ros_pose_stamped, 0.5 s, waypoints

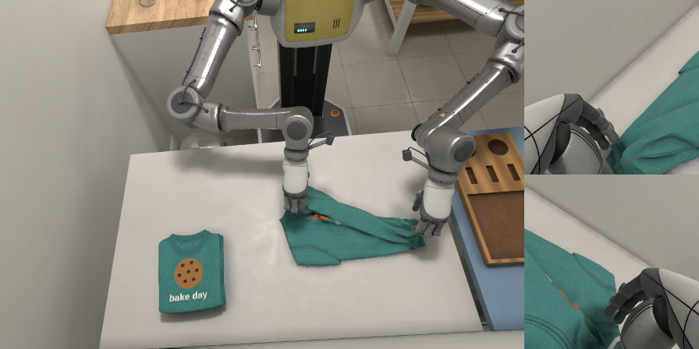R 661 -133 79, -1 0 -100, 98 -22 -1, 44, tips 14 21 134, 25 81 135, 7 81 135, -11 82 132. L 766 178 84, 0 0 -100, -98 21 -1, 44, tips 14 -21 134, 24 -81 135, 6 -81 135, -11 -81 131. Base. Camera 1007 -203 938, -45 -3 -89, 9 99 -8
right_pose: {position: {x: 0.6614, y: -0.1329, z: 0.0793}, orientation: {x: -0.781, y: -0.624, z: 0.002, w: 0.003}}
right_gripper: {position: 0.0444}
right_thumb: {thumb_x: 0.0136, thumb_y: 0.0206, thumb_z: 0.1342}
right_index: {index_x: 0.0249, index_y: 0.0812, index_z: 0.1353}
right_middle: {middle_x: 0.0068, middle_y: 0.0814, middle_z: 0.1351}
right_ring: {ring_x: -0.0111, ring_y: 0.0818, ring_z: 0.1316}
left_pose: {position: {x: 0.7664, y: 0.1780, z: 0.0844}, orientation: {x: -0.629, y: 0.777, z: -0.003, w: 0.001}}
left_gripper: {position: 0.0445}
left_thumb: {thumb_x: 0.0136, thumb_y: -0.0206, thumb_z: 0.1341}
left_index: {index_x: 0.0244, index_y: -0.0814, index_z: 0.1353}
left_middle: {middle_x: 0.0064, middle_y: -0.0811, middle_z: 0.1354}
left_ring: {ring_x: -0.0114, ring_y: -0.0815, ring_z: 0.1311}
base: {forward: 0.0000, left: 0.0000, turn_left: 0.000}

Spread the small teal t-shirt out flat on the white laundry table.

right_pose: {position: {x: 0.7307, y: -0.2260, z: 0.1356}, orientation: {x: -0.589, y: -0.808, z: 0.000, w: 0.002}}
right_thumb: {thumb_x: 0.0138, thumb_y: 0.0206, thumb_z: 0.1342}
right_index: {index_x: 0.0248, index_y: 0.0813, index_z: 0.1353}
right_middle: {middle_x: 0.0068, middle_y: 0.0814, middle_z: 0.1350}
right_ring: {ring_x: -0.0111, ring_y: 0.0819, ring_z: 0.1316}
left_pose: {position: {x: 0.7013, y: 0.1270, z: 0.1375}, orientation: {x: -0.691, y: 0.723, z: 0.000, w: 0.001}}
left_thumb: {thumb_x: 0.0138, thumb_y: -0.0206, thumb_z: 0.1342}
left_index: {index_x: 0.0244, index_y: -0.0815, index_z: 0.1353}
left_middle: {middle_x: 0.0064, middle_y: -0.0812, middle_z: 0.1353}
left_ring: {ring_x: -0.0113, ring_y: -0.0816, ring_z: 0.1311}
base: {forward: 0.0000, left: -0.0001, turn_left: 0.000}
